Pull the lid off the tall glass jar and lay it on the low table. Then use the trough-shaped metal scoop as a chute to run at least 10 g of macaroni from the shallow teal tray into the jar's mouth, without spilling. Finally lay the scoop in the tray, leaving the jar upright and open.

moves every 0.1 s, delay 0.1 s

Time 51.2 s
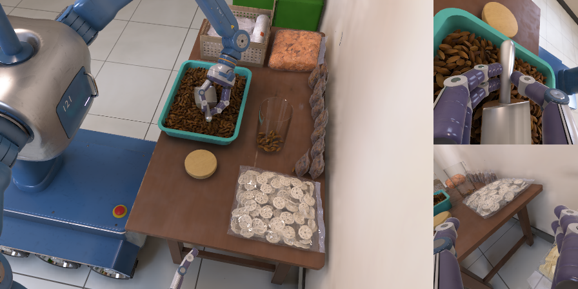C553 R497710311572523565560526424126t500425646i512574647m488574647e406631287 L492713448464563431413451501010t500514645i512488646m488488646e460613498

hold
hold
hold
hold
hold
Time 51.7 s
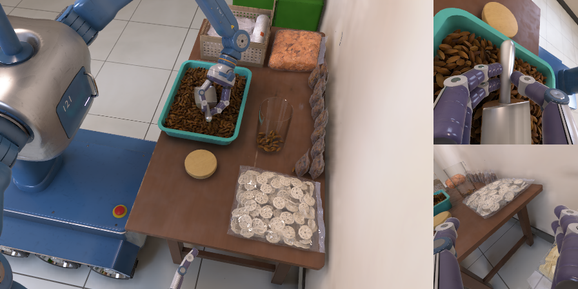C553 R497710311572523565560526424126t500425646i512574647m488574647e406631287 L492713448464563431413451501010t500514645i512488646m488488646e460613498

hold
hold
hold
hold
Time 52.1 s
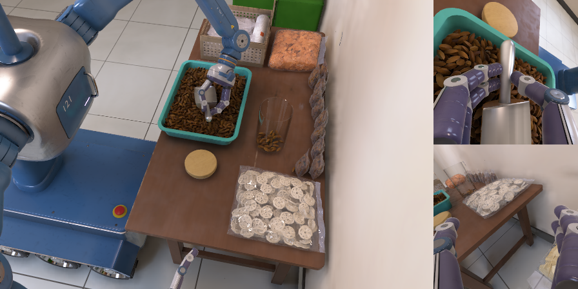C553 R497710311572523565560526424126t500425646i512574647m488574647e406631287 L492713448464563431413451501010t500514645i512488646m488488646e460613498

hold
hold
hold
hold
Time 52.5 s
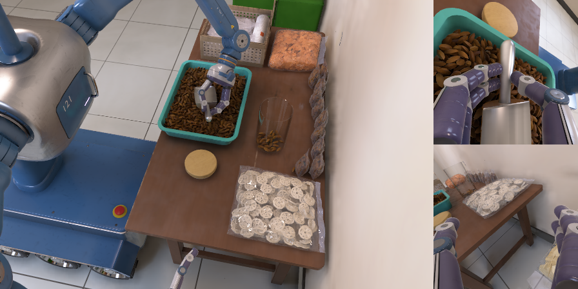C553 R497710311572523565560526424126t500425646i512574647m488574647e406631287 L492713448464563431413451501010t500514645i512488646m488488646e460613498

hold
hold
hold
hold
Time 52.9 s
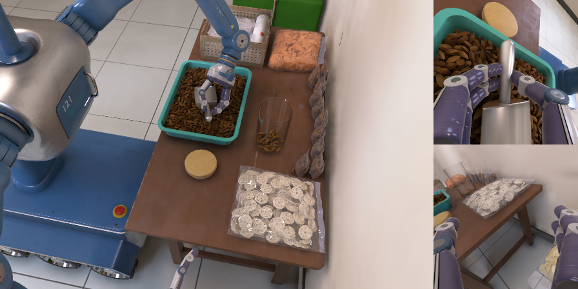C553 R497710311572523565560526424126t500425646i512574647m488574647e406631287 L492713448464563431413451501010t500514645i512488646m488488646e460613498

hold
hold
hold
hold
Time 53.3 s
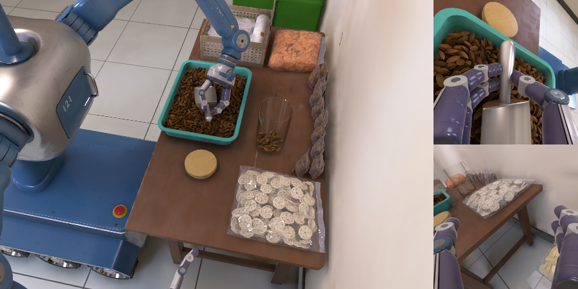C553 R497710311572523565560526424126t500425646i512574647m488574647e406631287 L492713448464563431413451501010t500514645i512488646m488488646e460613498

hold
hold
hold
hold
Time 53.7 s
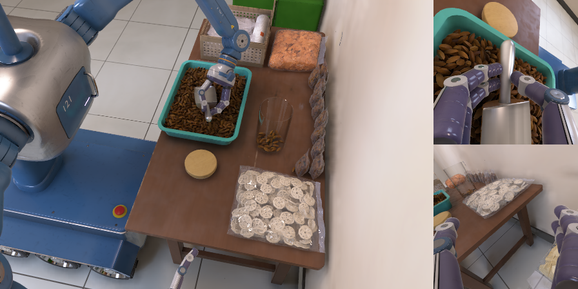C553 R497710311572523565560526424126t500425646i512574647m488574647e406631287 L492713448464563431413451501010t500514645i512488646m488488646e460613498

hold
hold
hold
hold
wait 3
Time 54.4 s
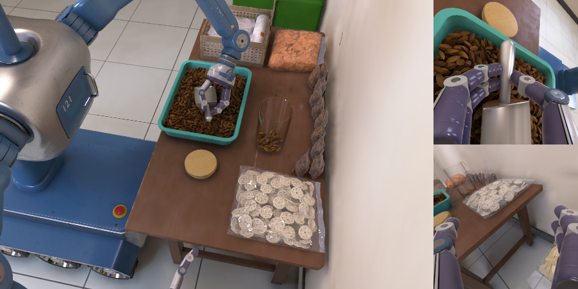C553 R497710311572523565560526424126t500425646i512574647m488574647e406631287 L492713448464563431413451501010t500514645i512488646m488488646e460613498

hold
hold
hold
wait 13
L498500502
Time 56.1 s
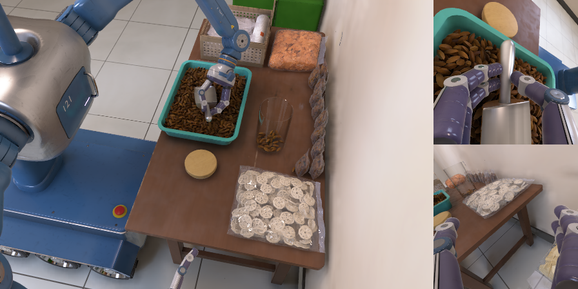C553 R497710311572523565560526424126t500425646i512574647m488574647e406631287 L492713448464563431413451501010t500514645i512488646m488488646e460613498

L498502503
L498503504499500500500
L498503505
L498503505499500500500
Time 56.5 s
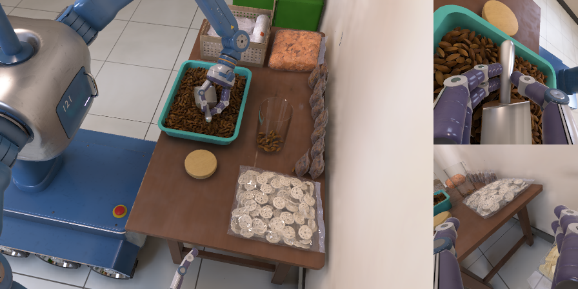C553 R497710311572523565560526424126t500425646i512574647m488574647e406631286 L492714448464562430413451502010t500514645i512488646m488488646e461614499

L499502504
hold
hold
hold
